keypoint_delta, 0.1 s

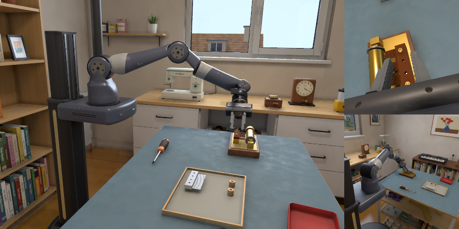R 281 336 1065, -20 65 -74, -96 1 27, 33. Base. Camera 422, 0 26 97, 100 -2 0

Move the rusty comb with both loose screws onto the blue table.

R500511501500500499500500499 B500500500
